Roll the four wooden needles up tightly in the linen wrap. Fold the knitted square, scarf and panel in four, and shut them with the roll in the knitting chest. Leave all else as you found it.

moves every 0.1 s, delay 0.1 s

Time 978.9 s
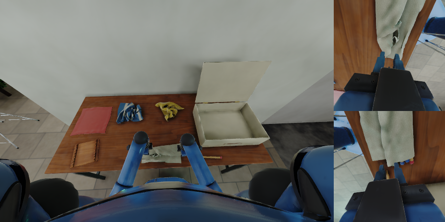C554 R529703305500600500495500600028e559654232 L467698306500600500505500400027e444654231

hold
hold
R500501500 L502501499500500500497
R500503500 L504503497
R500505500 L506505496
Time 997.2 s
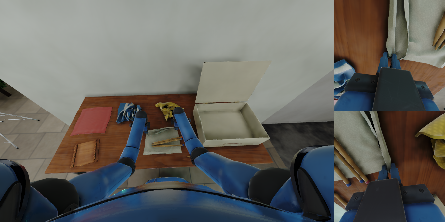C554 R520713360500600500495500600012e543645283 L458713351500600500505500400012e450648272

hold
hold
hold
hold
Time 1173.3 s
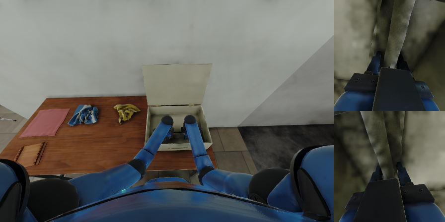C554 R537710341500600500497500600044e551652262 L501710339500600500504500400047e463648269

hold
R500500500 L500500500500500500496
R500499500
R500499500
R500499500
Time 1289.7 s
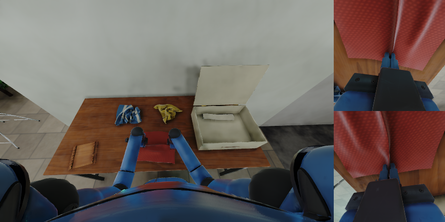C554 R512717321500600500505500600009e550654251 L455717324500600501496501400005e447654244

R499501501500500500495
hold
hold
R500500500
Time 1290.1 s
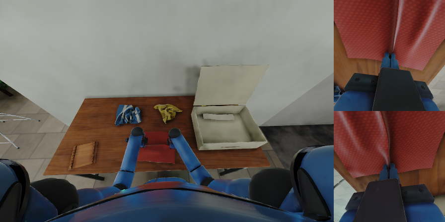C554 R512717321500600500505500600007e550654251 L455717324500600500496500400005e447654244

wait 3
R499501501500500500510
R499501501500500500506
hold
R500500500
hold
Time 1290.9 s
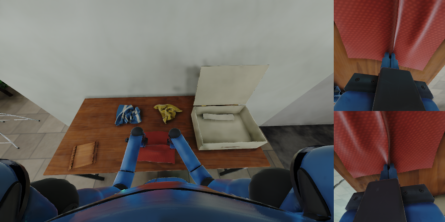C554 R512717321500600500505500600005e550654251 L455717324500600500496500400005e447654244

hold
hold
hold
R500500501500500500495
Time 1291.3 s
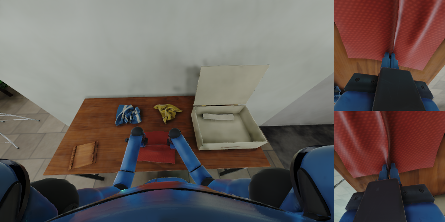C554 R512717321500600500505500600011e550654251 L455717324500600500496500400005e447654244

R500500501500500500495
hold
hold
hold
R499501500500500500490
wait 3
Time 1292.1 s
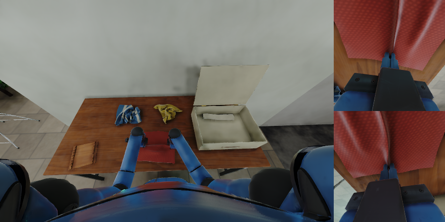C554 R512717321500600500505500600005e550654251 L455717324500600500496500400005e447654244

hold
hold
hold
R500500501
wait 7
R499501501
hold
hold
R500499500 L499500499
R501496500501499500500 L499495499501500500500
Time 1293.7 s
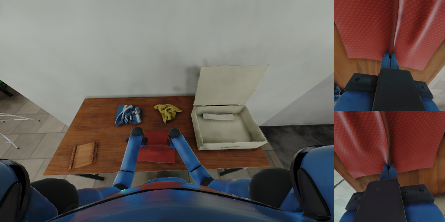C554 R512717321500600500505500600005e550654251 L455717324500600500496500400005e447654244

R501490500502499500500 L499490500
R501485500502500500500 L500484500502500500500
R501481500502500500500 L500480499503500500500
R501479500503500500500 L500479499503500500500
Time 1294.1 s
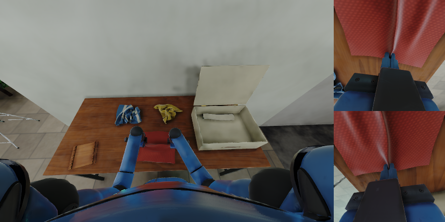C554 R513712321499600503505497600005e552654249 L455712323500600503495503400005e447654241

R501478501504499499500 L500478499503499500500
R501478502504499499500 L500478500504499500500
R501478502504499500500 L500479499504499500500
R501478502504498500500 L500479499505498500500
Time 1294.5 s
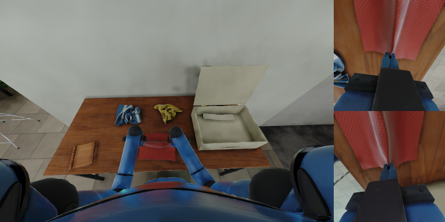C554 R513702321500600508504492600005e552654247 L455702323500600508496508400005e446654239

R502478503505497500500 L501478498505497500500
R502479505505496500500 L502478496505496500500
R503480508504493499500 L503480494504493499500
R503481512504490498500 L504482492504491499500
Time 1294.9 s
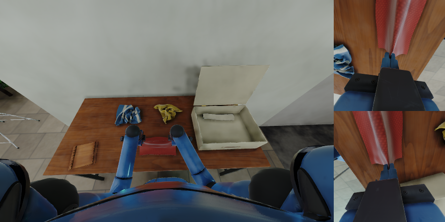C554 R514693323499599515498485599005e552654247 L455693322500599515501515401005e446654235

R504484513504489498500 L505484492503489498500
R503487513503490498500 L506487491503489498500
R503491510502492498500 L505490493502491498500
R502493507502494499500 L503493495501494499500
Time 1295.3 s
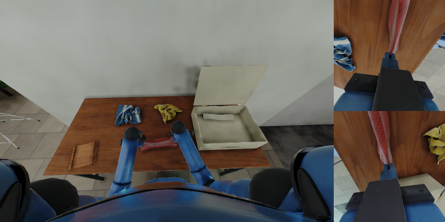C554 R515686329499598519483481597005e551654250 L458686318499598520517520404005e445654231

L501496497
L500498499500499500500
hold
R500500500500499500500 L500500500501499500500
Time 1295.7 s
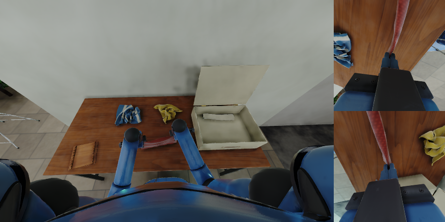C554 R516685330499598521479480596005e551654251 L458685317499598520521520404005e445654231

hold
hold
R500499500
hold
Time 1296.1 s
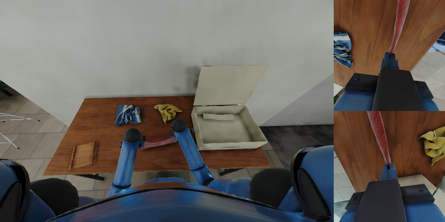C554 R516685330499598520479480596005e551654251 L458685317499598521521521405005e445654230

hold
hold
hold
R500499499
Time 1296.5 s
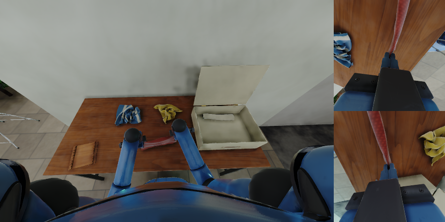C554 R516685330499598520479480596005e551654251 L458685317499598521521521405005e445654230

hold
hold
hold
hold
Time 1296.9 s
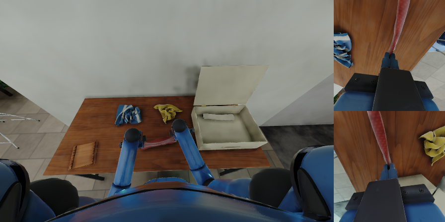C554 R516685330499598520479480596005e551654251 L458685317499598521521521405005e445654230

hold
R498500504500497499500 L499500498500497499500
R495500508500494498500 L498500496500494498500
R492500512500491498500 L498500494500490498500
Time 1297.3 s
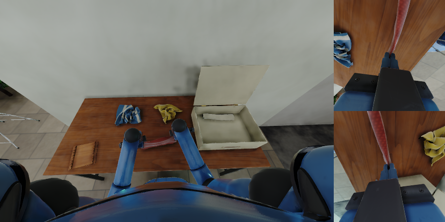C554 R515685331499598520476480595005e550654253 L458685316500598521524520405005e445654230

R489500515501488498500 L497499492500487498500
R486499518501485497500 L497499490500486497500
R484499519500484497500 L498500490500485496500
R483499520500484497500 L499500490500484496500
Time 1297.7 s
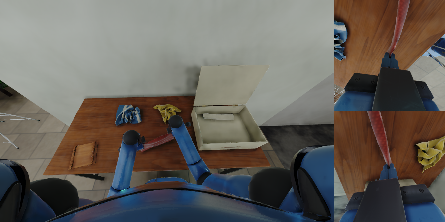C554 R511685337499598521460481590005e547653258 L457685313499598521540519410004e444653226

R483499519501484497500 L499500490500483497500
R482499518501483497500 L500499491500483497500
R481499518500483497500 L502499492500484496500
R480499518500484496500 L502499493500484496500
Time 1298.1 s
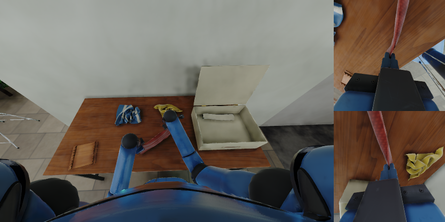C554 R503684345499598521438483577004e541651267 L457684309499598521562517423004e443653222

R479499517501484496500 L503500493500483497500
R478500515501484497500 L504500494500484497500
R477499515500484497500 L504500495500484496500
R477499514500484497500 L505499496500484496500
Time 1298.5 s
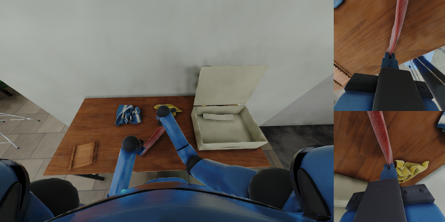C554 R493685354499598521419487557004e533646277 L458684306499598521581513443004e442652219

R477499513500483497500 L506499496500484496500
R476499512501483497500 L506500497500484496500
R476499512501484497500 L506500498500484496500
R478499510500485497500 L506499499500485497500
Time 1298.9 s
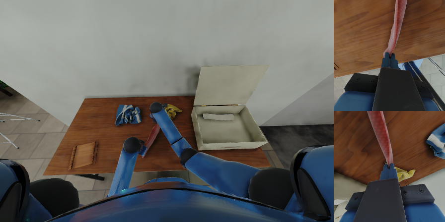C554 R482684359499598521407492535004e526640283 L461684305500598521593508464004e441652219

R480499508500487498500 L506499500500486497500
R484499506501490498500 L504500501500489497500
R489500504501492499500 L503500500500493498500
R496501501 L504501499500496500500
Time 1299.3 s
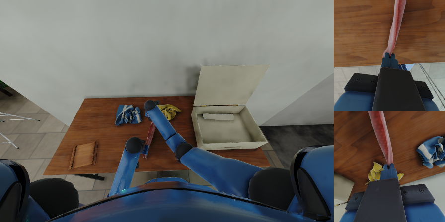C554 R474684363499598521402495519004e522637287 L463684305500598521598504482004e441652220

R503503499 L506503499
R508505499500499501500 L508505499500499501500
R510507498500499502500 L510506498500499502500
R512508498500499502500 L512507498500499502500
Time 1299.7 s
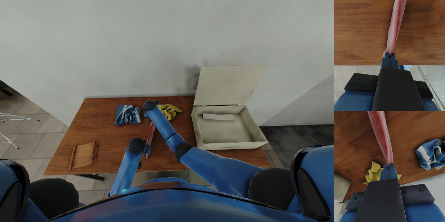C554 R475686363498598521401495516004e523638287 L465686304498598521599505484004e440652221

R514508498500499502500 L513508498500499502500
R514507498500499502500 L513508497500499502500
R514507497499500502500 L514507497499500502500
R514507497499500503500 L514507497499500502500
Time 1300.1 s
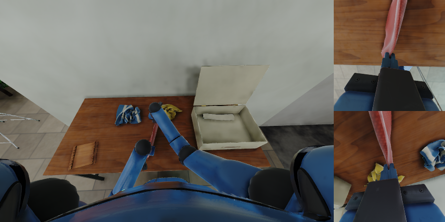C554 R481690362494598520402491515004e529642283 L471690303494598521598509485004e438653224

R513509497498499503500 L514508498499499502500
R513510498498499502500 L513510498498499502500
R512510498498499502500 L512510498498499502500
R512511498498499502500 L511510498498499502500
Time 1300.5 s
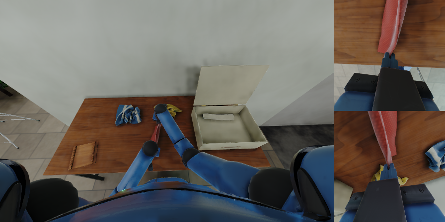C554 R486693361491598518402488515004e532643282 L477693302491598519598512485004e438653227

R511511498498500502500 L511511497497500502500
R511511498498500502500 L511512497497500502500
R512511498498499502500 L511511498498499502500
R511512498498499503500 L511511498498499502500
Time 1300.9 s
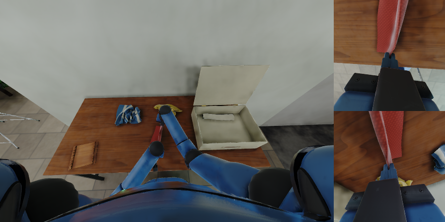C554 R492699360488598514402486515004e536645280 L482699301488598514598514485004e441654232

R511512498498500503500 L511511498498500502500
R511512498498500502500 L511512498498500502500
R511512498498500502500 L511512498497499502500
R511512498498500502500 L511511498
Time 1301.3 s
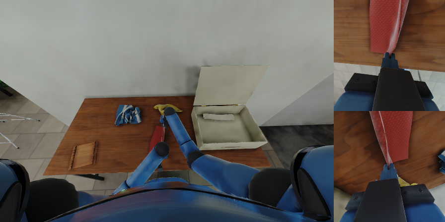C554 R497703359485598511403483515004e538646279 L486703301485598512597517485004e442654234

R511511498498499502500 L511511498498500501500
R511511498497499502500 L511512498497500502500
R510511497497500502500 L511512499497500502500
R511511498498500502500 L511511499498500502500
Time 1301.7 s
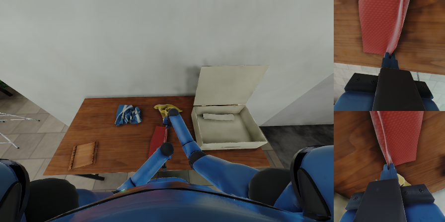C554 R502709358482598507403481515004e541646280 L492709300482598507597519484004e447654239

R511512497498500502500 L511511498498500502500
R510511497498500502500 L510510498498500502500
R509509498499500502500 L509509499
R507506498 L508507498499499501500
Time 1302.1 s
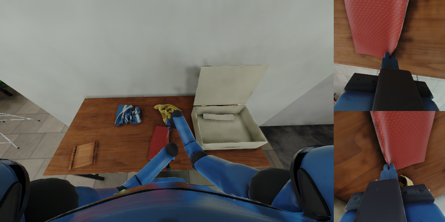C554 R506714357479598504404479516004e543647279 L497714299479598504596521484004e450654243

R506504499500500501500 L506504498
L503502499500500501500
R501501499
L500500500
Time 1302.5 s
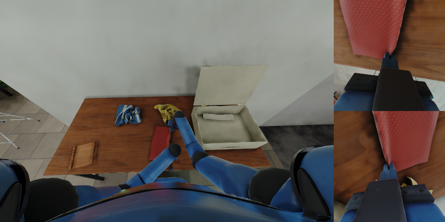C554 R508716357478597504404477516004e544647279 L499716299478597504596523484004e452654244

hold
hold
R502499500500500500510 L502500500500500500510
R504498500500500500524 L504498499500500500524
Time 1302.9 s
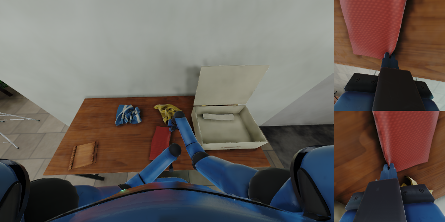C554 R509716357478597504404477516004e544647278 L499716299478597504596523484004e452654244

R506498499500500499500 L506497499500500499500
R507497499499500498530 L506497499500500498527
R505495499499500497500 L505495499499500497500
R502492500500500497510 L503493500499500497504
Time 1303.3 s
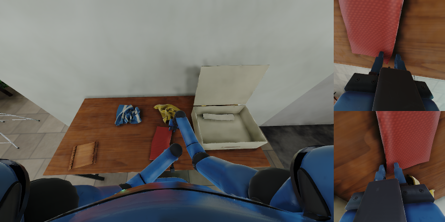C554 R511714356480598503403480517034e544647278 L501714298480598503597520484034e452654244

R500488500500500497500 L501488500500500497500
R500485500499500496500 L500485500500500496500
R500489500 L500489500
hold
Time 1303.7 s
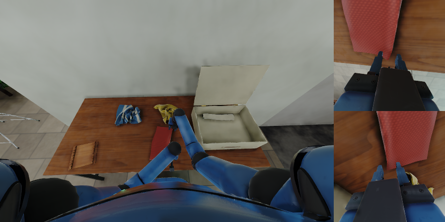C554 R511709356485599503403484517038e544647278 L502709298485599503597515484038e451654243

hold
hold
R499493500502500498500 L498494500501500498500
R497487500503501496503 L495488500503501496503
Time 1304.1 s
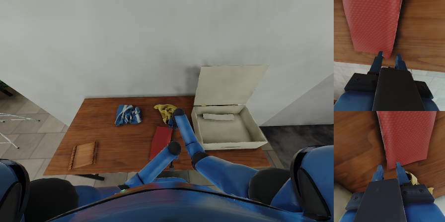C554 R511708356486599504403485517038e543647278 L501708298486599504598515484038e450654242

R499488497502505497500 L490487502504506496500
R504491495500511498505 L484491505503511497505
R507495494499515499500 L481496507502515498500
R508499493498516500500 L480499508502517499500
